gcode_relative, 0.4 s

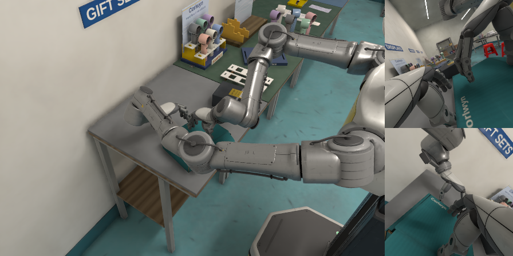R 583 132 105, 7 -2 -100, 97 -25 7, 84, tips 11 2 134, 25 102 135, 7 102 135, -11 103 131. L 699 104 68, -25 -32 -91, 8 93 -35, 60, tips 12 -13 134, 25 -88 135, 7 -89 135, -12 -89 131. Base. Camera 151 820 963, 39 -58 -71, -83 -56 0

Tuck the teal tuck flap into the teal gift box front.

T1 G91 G1 X6.3 Y-1.4 Z14.3 A3.7 B14.8 C0.4 S99.0
T1 M100 (thumb) -1.9 -9.5 -0.9
T1 M100 (index) 0.0 3.9 0.0
T1 M100 (middle) 0.0 3.8 0.0
T1 M100 (ring) 0.0 3.9 0.0
T2 G91 G1 X0.0 Y0.0 Z0.0 A0.0 B0.0 C0.0 S60.1
